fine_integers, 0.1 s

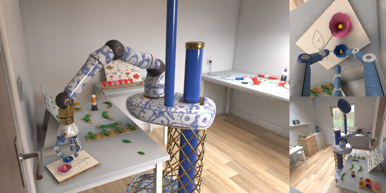R 314 518 55, 1 1 -100, 99 -11 1, 51, tips 0 -33 147, 29 17 147, -29 17 147. Base. Camera -292 1222 595, 31 -90 -30, -95 -33 0
31405,51846,5543,23449,20906,160,5103,0,-3331,14684,2910,1667,14673,-2920,1681,14687,0,0,0

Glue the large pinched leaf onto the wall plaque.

30407,50321,5211,23443,20896,107,5126,0,-3340,14681,2881,1724,14666,-2970,1667,14706,-1,-11,0
